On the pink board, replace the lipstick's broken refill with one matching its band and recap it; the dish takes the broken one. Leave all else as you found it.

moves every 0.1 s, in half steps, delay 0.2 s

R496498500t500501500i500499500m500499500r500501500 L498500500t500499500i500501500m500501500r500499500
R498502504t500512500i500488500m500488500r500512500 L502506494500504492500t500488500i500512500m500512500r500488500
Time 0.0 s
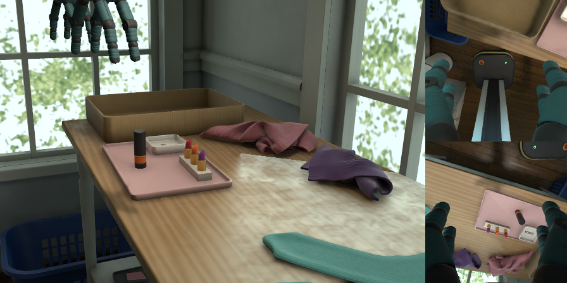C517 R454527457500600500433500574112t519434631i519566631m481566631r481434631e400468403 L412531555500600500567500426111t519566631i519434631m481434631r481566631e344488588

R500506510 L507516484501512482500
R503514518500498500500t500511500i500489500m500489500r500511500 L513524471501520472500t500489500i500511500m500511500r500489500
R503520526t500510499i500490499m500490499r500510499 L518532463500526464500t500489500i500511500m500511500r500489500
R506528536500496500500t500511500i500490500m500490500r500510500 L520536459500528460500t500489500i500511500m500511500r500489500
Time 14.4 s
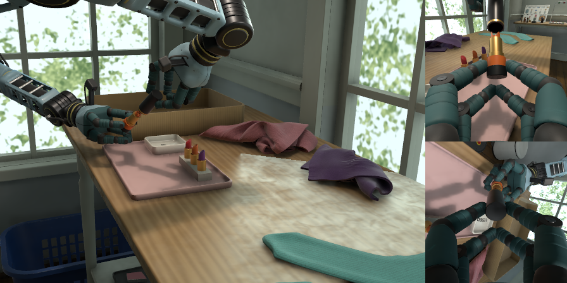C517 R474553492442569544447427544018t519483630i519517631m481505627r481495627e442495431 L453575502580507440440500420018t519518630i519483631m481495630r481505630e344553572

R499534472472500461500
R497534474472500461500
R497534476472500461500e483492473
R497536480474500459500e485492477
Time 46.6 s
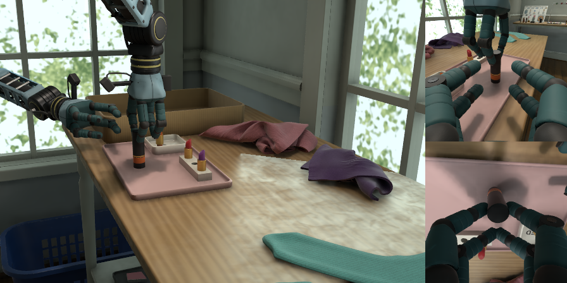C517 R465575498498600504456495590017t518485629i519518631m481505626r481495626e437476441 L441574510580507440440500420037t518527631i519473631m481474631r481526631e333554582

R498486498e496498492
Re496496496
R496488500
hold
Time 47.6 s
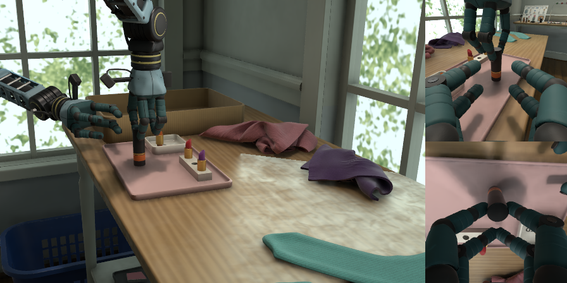C517 R465573497499600504456495590017t519485629i519518631m481505626r481495626e436475439 L442574511580507440440500420037t518527631i519473631m481474631r481526631e333555582

Rt500499500i500501500m500501500r500499500
Rt500497500i500503500m500503500r500497500
Rt500495500i500504500m500504500r500495500
Rt500490501i500507500m500513503r500487503
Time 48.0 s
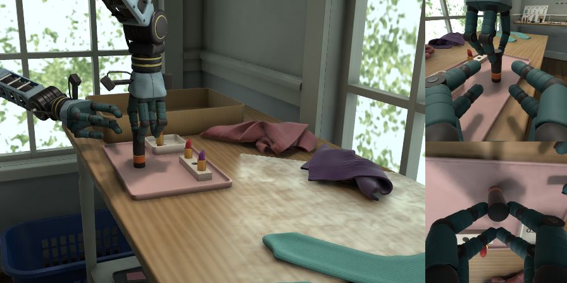C517 R465574497498600506457494590020t519484629i519520631m481506627r481494627e436476438 L442574510580507440440500420037t518527631i519473631m481474631r481526631e333555582

Rm500515504r500485504
Rt500495502i500502500m500514504r500486504
Rt500499501m500509502r500491502
Rm500505501r500495501
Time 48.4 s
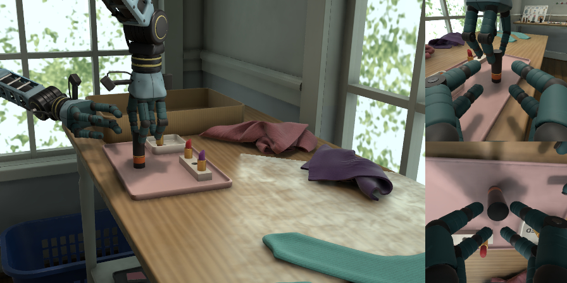C517 R465574497498600506456493590035t519475630i519526631m481516629r481484629e436476438 L442574511580507440440500420037t518527631i519473631m481474631r481526631e333555582

hold
Rm500502500r500498500
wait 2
R498480500t500490500i500509500m500510500r500490500 L494492502t500509500i500491500m500490500r500510500
R498458498 L490484504
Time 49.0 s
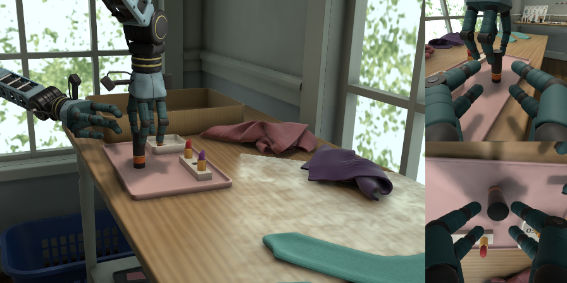C517 R465574497498600506456493590036t519474631i519526631m481525631r481475631e436476438 L442574511580507440440500420037t518527631i519473631m481474631r481526631e333555582

R499430486t500492500 L486474509
R502412468 L482466511
R507410442i500502500 L483464513
R510420421 L482462511
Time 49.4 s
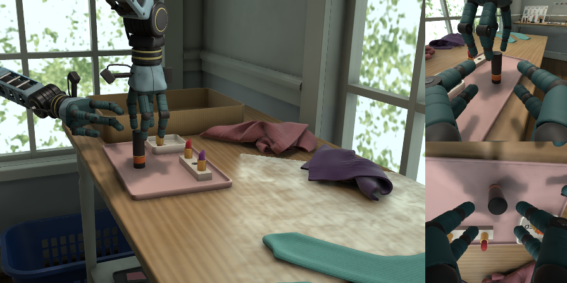C517 R466569496498600506457493590052t519465631i519533631m481534631r481466631e434475436 L441572511580507440440500420052t518535631i519466631m481466631r481534631e332554583

R510440421 L484468509
R507458436 L488474507
R502474460e484508467
hold
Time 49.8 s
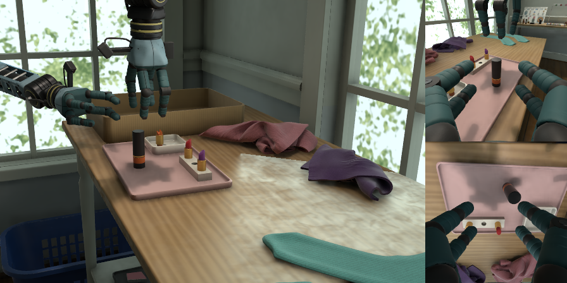C517 R467556486498600507456493590054t519465631i519535631m481535631r481465631e428473424 L439567513580507440440500420054t518535631i519465631m481465631r481535631e330552586

R498494492
L496498500
R498498498
hold
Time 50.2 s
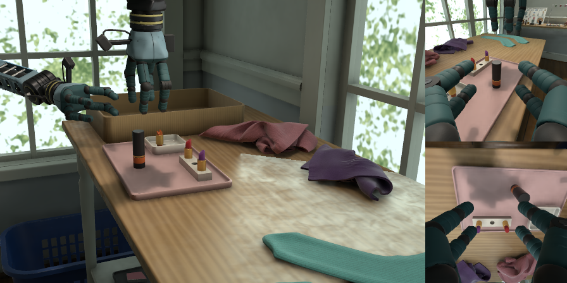C517 R468553481498600507456493590054t519465631i519535631m481535631r481465631e426474419 L438565514580507440440500420054t518535631i519465631m481465631r481535631e330552587

hold
hold
hold
hold
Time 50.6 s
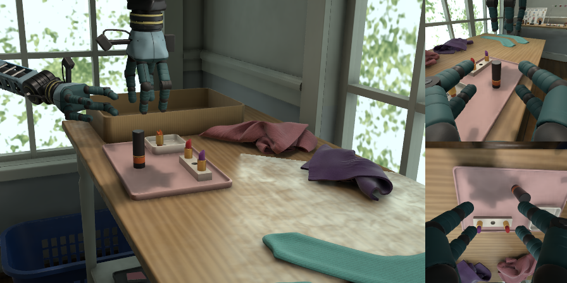C517 R468553481498600506457493590054t519465631i519535631m481535631r481465631e426474419 L438565514580507440440500420054t518535631i519465631m481465631r481535631e329552587

hold
hold
hold
hold
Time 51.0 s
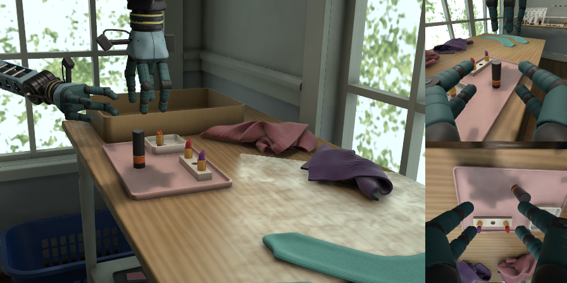C517 R468553481498600506457493590054t519465631i519535631m481535631r481465631e426474419 L438565514580507440440500420054t518535631i519465631m481465631r481535631e329552587

done
